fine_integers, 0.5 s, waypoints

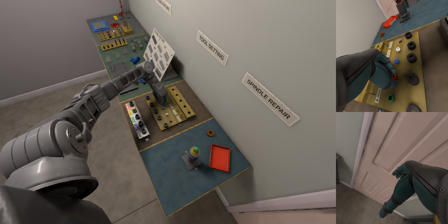R 345 -400 484, 0 0 -100, 100 0 0, 96, tips 15 -12 123, 21 106 124, 4 106 125, -13 107 122. L 414 613 31, 0 0 -100, -49 87 0, 10, tips 16 -31 124, 24 -60 125, 6 -52 125, -10 -41 66. Base. Head 63 56. Camera 192 64 784, 25 50 -83, 89 -45 0
34458,-40002,48419,-22197,-22213,-12,9600,1495,-1203,12306,2112,10564,12424,394,10632,12532,-1255,10668,12163,41368,61250,3135,-8018,30369,-8,1032,1597,-3116,12429,2380,-6047,12519,603,-5249,12542,-999,-4064,6591,0,0,0,11040,9764

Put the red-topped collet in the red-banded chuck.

34448,-40032,48470,-22194,-22219,4,9600,1492,-1200,12307,2112,10562,12425,393,10631,12533,-1256,10666,12164,41262,61164,2843,-7956,30413,-43,0,1597,-4523,12027,2266,-5327,12285,605,-4884,12213,-998,-4069,6080,1,4,-4,10963,9753
